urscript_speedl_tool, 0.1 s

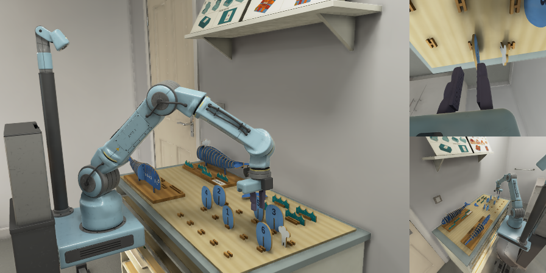R 167 416 994, 2 100 -4, 86 0 51, 22. Base. Camera 1362, 0 19 98, 100 2 0

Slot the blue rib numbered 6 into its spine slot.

speedl(in_tool([-0.029, 0.009, 0.053, 0.03, -0.03, 0.14]), a=5)
rq_move(177)
set_base([0.000, 0.000, 0.00])
